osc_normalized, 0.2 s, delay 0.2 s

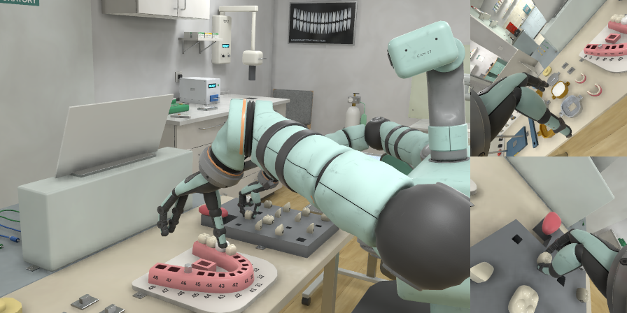R 618 -290 48, 0 0 -100, 100 -2 0, 8, tips 12 25 104, 14 54 105, 5 37 55. L 348 370 267, 0 0 -100, -100 0 0, 81, tips 13 10 103, 18 -89 104, 3 -90 105. Base. Camera -63 947 556, 50 -84 -23, -86 -52 2

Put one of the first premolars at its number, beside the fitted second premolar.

[-0.018, 0.044, 0.197, -0.001, -0.001, 0.084, 1.00, 0.000, 0.000, 0.000, 0.000, 0.000, 0.000, 0.000, 0.000, 0.000, 0.000, 0.000, 0.000, 0.000, 0.000, 0.000, -1.00, 0.000, 0.000, 0.000, 0.000, 0.000, 0.000, 0.000, 0.000, 0.000, 0.000, 0.000, 0.000]
